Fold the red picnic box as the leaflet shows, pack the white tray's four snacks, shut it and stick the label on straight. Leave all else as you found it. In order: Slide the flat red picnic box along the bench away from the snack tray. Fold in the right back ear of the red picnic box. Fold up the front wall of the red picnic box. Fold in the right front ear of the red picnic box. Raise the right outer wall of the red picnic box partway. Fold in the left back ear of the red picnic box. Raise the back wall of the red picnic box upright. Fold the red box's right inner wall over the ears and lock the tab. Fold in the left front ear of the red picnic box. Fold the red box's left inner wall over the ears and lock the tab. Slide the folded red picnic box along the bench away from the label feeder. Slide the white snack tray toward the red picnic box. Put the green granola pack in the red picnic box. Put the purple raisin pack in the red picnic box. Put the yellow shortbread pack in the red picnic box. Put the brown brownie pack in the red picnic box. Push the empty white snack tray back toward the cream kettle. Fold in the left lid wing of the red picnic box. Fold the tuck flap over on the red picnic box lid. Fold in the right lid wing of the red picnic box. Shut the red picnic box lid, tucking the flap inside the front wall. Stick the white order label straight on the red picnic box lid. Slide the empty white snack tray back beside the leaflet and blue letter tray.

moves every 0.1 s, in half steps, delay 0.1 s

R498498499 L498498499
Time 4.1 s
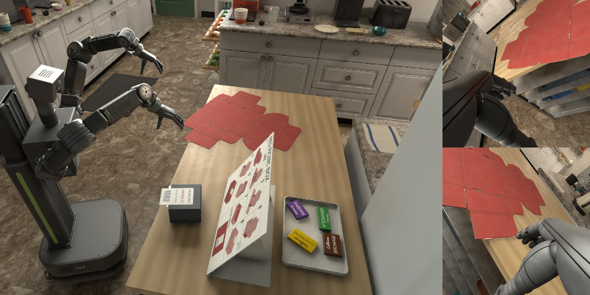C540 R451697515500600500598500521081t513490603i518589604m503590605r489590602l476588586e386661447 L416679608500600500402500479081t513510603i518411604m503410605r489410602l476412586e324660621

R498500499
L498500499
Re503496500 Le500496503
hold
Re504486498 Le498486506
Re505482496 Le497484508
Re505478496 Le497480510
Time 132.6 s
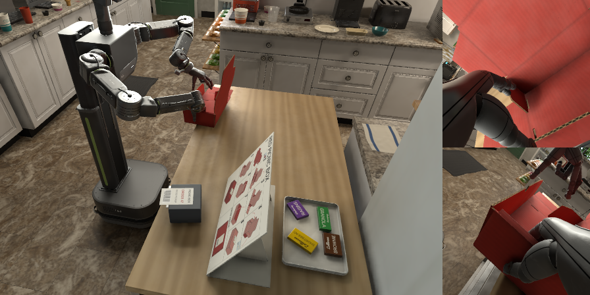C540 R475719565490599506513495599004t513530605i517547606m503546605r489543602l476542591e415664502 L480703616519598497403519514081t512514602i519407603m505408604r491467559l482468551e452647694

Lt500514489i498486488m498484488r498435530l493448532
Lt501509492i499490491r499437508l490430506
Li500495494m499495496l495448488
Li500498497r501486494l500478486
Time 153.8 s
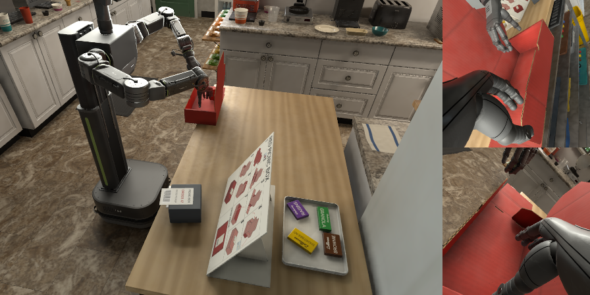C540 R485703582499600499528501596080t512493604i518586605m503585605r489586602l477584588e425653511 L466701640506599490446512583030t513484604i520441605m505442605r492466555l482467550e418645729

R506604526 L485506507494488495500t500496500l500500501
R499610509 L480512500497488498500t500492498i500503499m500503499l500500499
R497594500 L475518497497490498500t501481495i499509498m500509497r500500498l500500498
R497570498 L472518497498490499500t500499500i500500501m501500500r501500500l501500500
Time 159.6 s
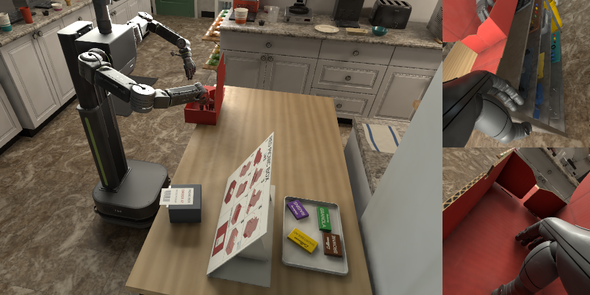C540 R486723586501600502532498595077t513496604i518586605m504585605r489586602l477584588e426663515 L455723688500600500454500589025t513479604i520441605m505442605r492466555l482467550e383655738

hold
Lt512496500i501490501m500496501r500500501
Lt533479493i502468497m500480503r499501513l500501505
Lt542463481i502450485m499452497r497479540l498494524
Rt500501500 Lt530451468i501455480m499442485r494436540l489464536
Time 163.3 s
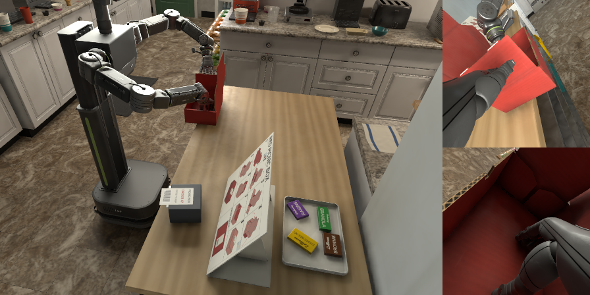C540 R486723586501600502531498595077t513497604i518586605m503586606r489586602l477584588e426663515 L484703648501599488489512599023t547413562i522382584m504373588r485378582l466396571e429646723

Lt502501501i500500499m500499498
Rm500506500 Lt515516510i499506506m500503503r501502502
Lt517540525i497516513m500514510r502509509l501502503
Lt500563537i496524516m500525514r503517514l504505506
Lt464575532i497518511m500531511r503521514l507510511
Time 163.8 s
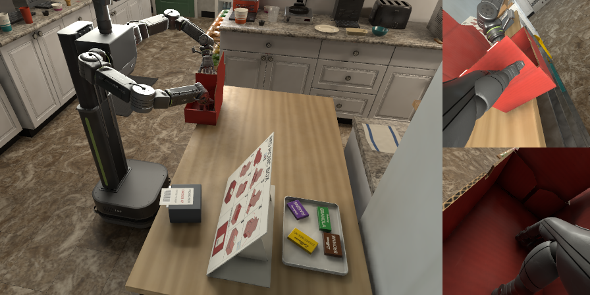C540 R486723586501600502531498595077t513497604i518586605m503586605r489586602l477584588e426663515 L484703648501599488489512599032t560428573i521390592m503379594r486381585l467396571e429646723

Rt501500500 Lt451560517i499513506r503521511l508511510
Lt465535504m500512502r501514506l505508507
Lt485517497i500503501m500505500r501508503
Lt494507498m500503500l502504503
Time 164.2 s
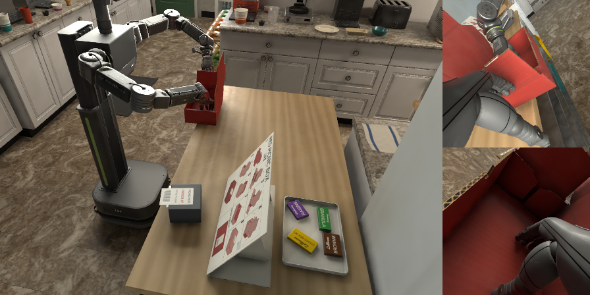C540 R486723586501600501531498595077t513497604i518586605m504586605r489586602l477584588e426663515 L484703648501599488489512599081t520504605i518410604m503410605r489407601l475408583e429646723

Lt495503499
hold
Rm499506500
Lt499499500i500502501m500502500r500501500
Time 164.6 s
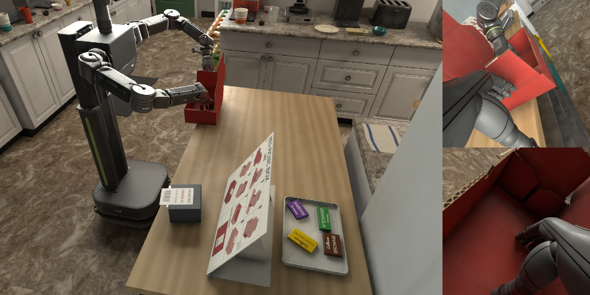C540 R486723586501600502531498595077t513497604i518586605m504586605r489586602l477584588e426663515 L484703648501599488489512599081t513511603i518411604m503413605r490410602l477412585e429646723

L502498487493502500500t499494501i500510501m500507500r500507500l500505503
L503496468484506498500t499489501i500515501m500511500r500512500l500509505
L506494450474510498500t500485501i500513500m500512500r500512500l500509504
L507494443468512497500t500487500i500511500m500512500r500512500l500510504
L507496446470512498500t500488500i500512500m500512500r500512500l500509502
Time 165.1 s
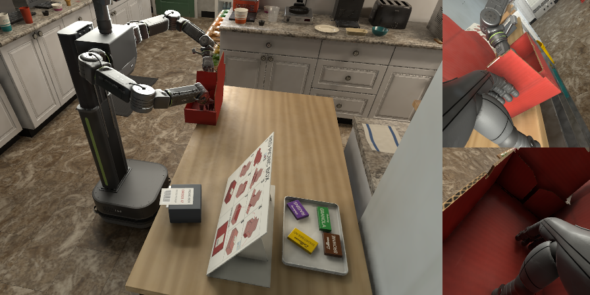C540 R486723586501600501531498595077t513497604i518586605m503586605r489586602l477584588e426663515 L484702644501598481492519598063t513500605i518425605m503424605r490421602l477420590e430647722

L504498454476512500500t500488500i500512500m500512500r500512500l500512501
L502500460483512500500t500488500i500511500m500512500r500512500l500512500
L501502464486512499500t500490500i500505500m500505500r500511500l500511500
L502504467490510500500t500501500i500501500r500506500l500505500
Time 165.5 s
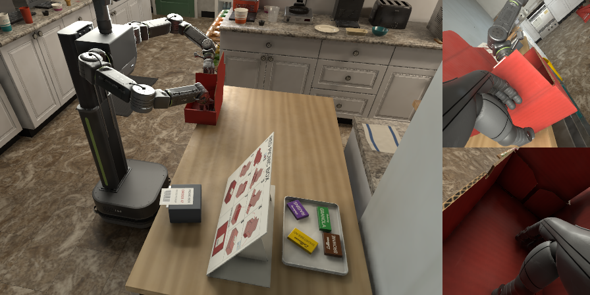C540 R486723586501600501531498595077t513497604i518586605m503586605r489586602l477584588e426663515 L485701635500594467499533594033t513485605i518439605m503440605r490436602l477434592e434651718

L501506471494510501500t501491498i500507499m500503499r500503500l500504500
L500508473497510500500t502480494i499514497m500506499
L500510473500510500500t503473490i499516495m500506498
L500512476503508500500t502482494i500509497
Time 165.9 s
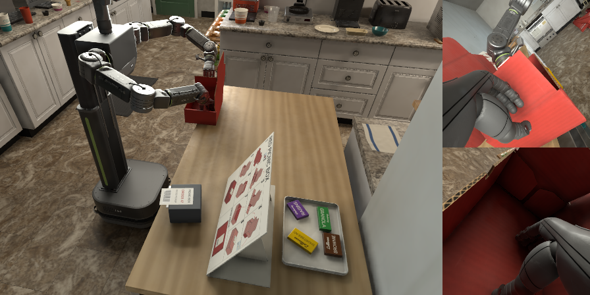C540 R486723586501600501531498595077t513497604i518586605m503586605r489586602l477584588e426663515 L486702629497592462505538592006t514468601i517451604m504449603r490443602l477441592e438654715

L499514477t498514505i501490503m500491503
L499516482506504499500m499489504
L499518482507502500500i500491502m499488504r499498501
Rm500506500 L499516482513502499500i500489502m499489503
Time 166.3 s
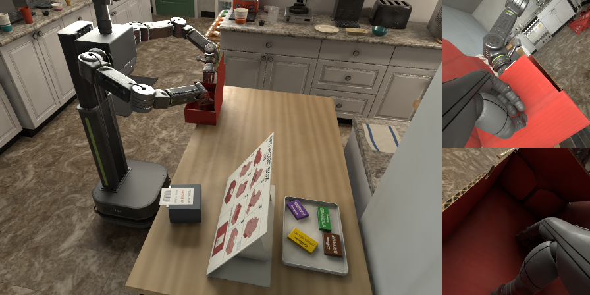C540 R486723586501600501531498595077t513496604i518586605m503585605r489586602l477584588e426663515 L486703627497593463508537593009t513472603i518452603m504448603r490444602l476442592e440654713

L499514482517502500500i500488502m500489503
L499508484521502498500i500488503m500491503
L498504486524500498500
Rm500503500 L497510490530500497500i500501500m500497502
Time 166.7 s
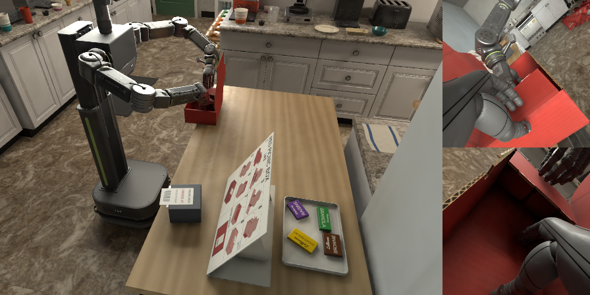C540 R486723586501600501531499595078t513496604i518586605m503588605r489586602l477584588e426663515 L485705624496596472510528595026t512478605i518439606m503439606r489443602l476442592e443652709

Rm500502501 L499518492532500496500i500504499m500499501
Rt501500500m500501501 L499530492535500496500i500505499m500500501
L500536493534500497500m500501501
Rm500500501 L499544494529502501500m500502500
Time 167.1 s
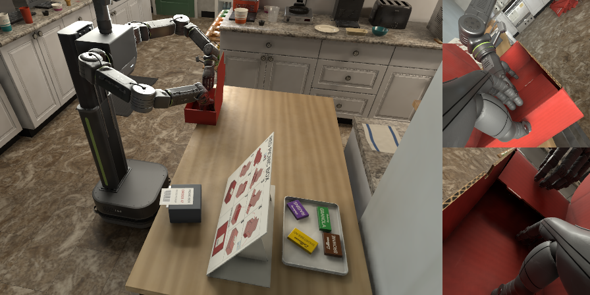C540 R486723586501600501531499595078t513496604i518586605m503589605r489586602l477584588e426663515 L485707623498599487510513599026t512478605i518442605m503438606r489443602l476442592e445648706

Rt502500500 L498550499519504504500m500504499
Rm500499501 L499554502510504507500t501499500m500504499
Rm500498501 L498554503506504509500t501498499m500504499
L498544503503504510500i500502500r501501500
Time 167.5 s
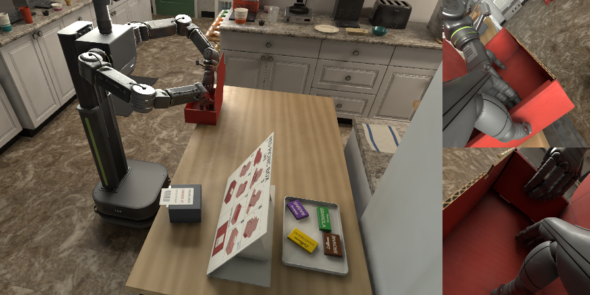C540 R486723586501600501531499595078t514496604i518586605m503589605r489586602l477584588e426663516 L485715623496600500512501599025t512479605i518442605m503441606r489442602l477442592e449649700

Rm500497501 Lt501498499m500503499
hold
Rm500496502 Lt500498500l500502500
L498506503500500500500t500494499i500504499l500505500
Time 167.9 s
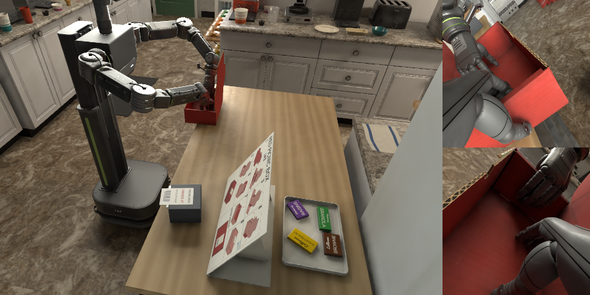C540 R486723586501600501531499595078t514496604i518586605m503588605r489586602l477584588e426663516 L485719623493600501513500599025t513479604i518442606m503442606r490442602l477442592e450651699

Rm500495502 Lt500489498i500507499m500504499r500502499
Rt502500500 Lt501487497i500507498m500505499
Rm500494501 L499506504t501484495i500509497m500506498r500503499
L499506504499502502500t503473489i499515495m501509497l501502499
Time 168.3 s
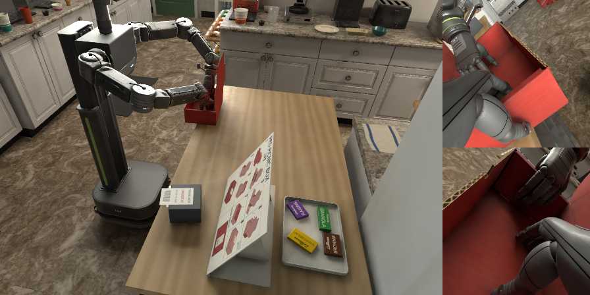C540 R486723586501600501531498595078t514496604i518586605m503588605r489586602l477584588e426663515 L485719623493600501513500599023t513478604i518443605m503442605r490442602l476446592e450651699

Rm500493501 L499504504498502503500t504465484i499519493m501511496r500504499l501503499
L498502506498504503500r500504499
L496502505498504503500i500520493m500511496r500505499l500502500
Rm500493502 L496500505496504505500
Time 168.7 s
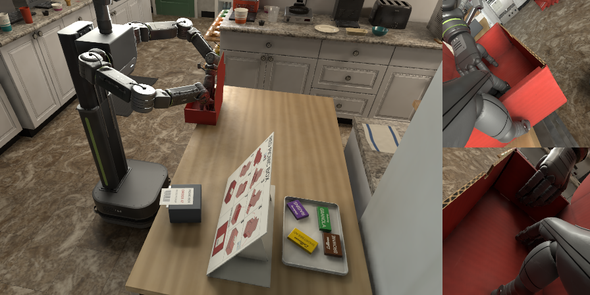C540 R486723586501600501531499595079t514495604i518586605m503587605r489586602l477584588e426663516 L485719623492600499515502599019t513475604i517444605m503444605r490444602l477447591e450652699

L496500502496504505500r500504499l500502500
Rt502502500m499493502 L496498499496504505500
L495494496496504502500t503473486i498515494m501507499r500502500
Rm499495502 Li498516494l500501500
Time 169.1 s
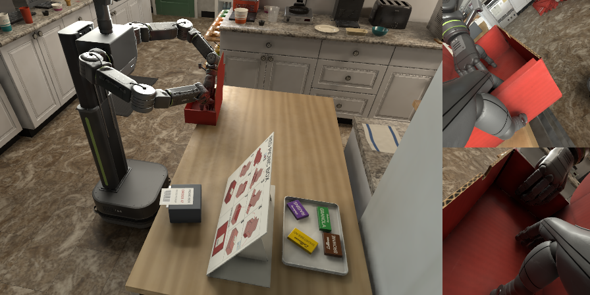C540 R486723586501600501531498595078t515495604i518586605m504585605r489586602l477584588e426663515 L485720625489599498517504599004t513467602i519451603m503451602r490449600l477449591e449653700

L498494496499502502500i498517493
L498496496499500502500t504472484i498518492m500508497r500502500
Rm499496502 Ll501501500
hold
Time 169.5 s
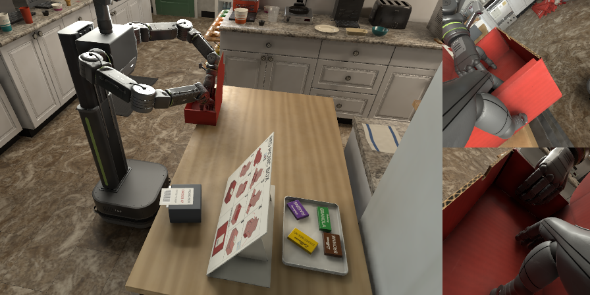C540 R486723586501600502531498595077t515496604i518586605m504585605r489586602l477584588e426663515 L484719625488599497518505598003t514468602i519451604m504452604r490451601l477450591e449654700

hold
Li498518492r500502500l500501500
hold
Rt500501500m498497502 L500500497506500499500
L500504497510502497500t504471484m500507498r500503499l500501500
L500506497514502498500
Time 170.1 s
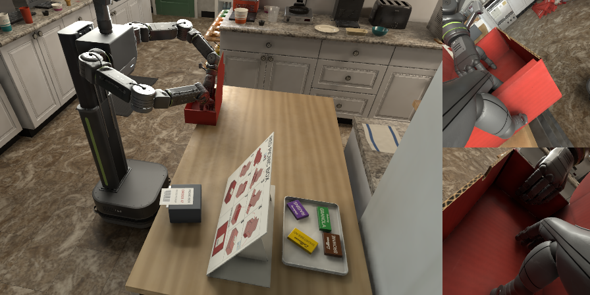C540 R486723586501600502531498595077t515496604i518586605m503585605r489586602l477584588e426663515 L484719625489599499518503598003t513468602i517452605m503452604r490452601l477452591e450653699

R498512496 L501510498515502496500
R498498496m499497501 L500512500514500498500e511486481
R500484497 L502516501515502496500
R500470497t499498501 L502518501517502497500
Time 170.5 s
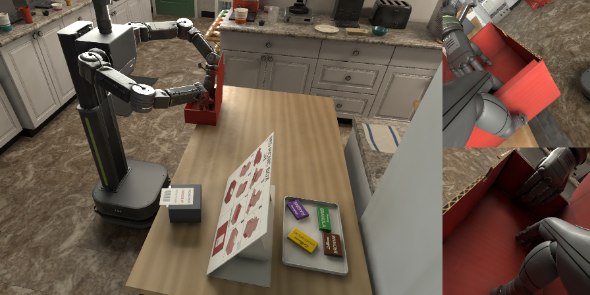C540 R485723586501600501531498595077t515497604i518586605m502586606r489586602l477584588e426663515 L484720625490599506519496598003t513468603i517452605m503452604r489452601l477452591e451652697

R500462500t498497501m501499500 L500520503514502498500
R500470500t498497500m501502499 L502518504511500498500t503470483i500517492m501508496l500501500
Rm501503499
hold
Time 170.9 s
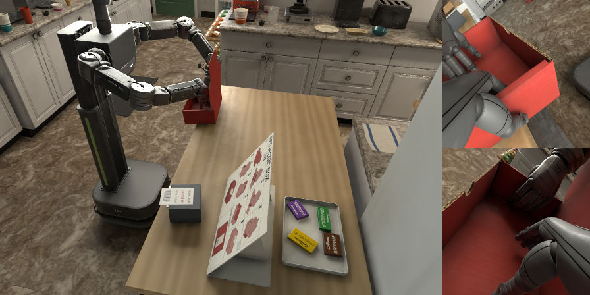C540 R485718586500600500531500595079t513493604i518586605m503584606r489586602l477584588e426660515 L484721625492599513520489597003t515468603i514452604m504452604r489453601l477453591e452649694

L505514504
hold
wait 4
R503502502
hold
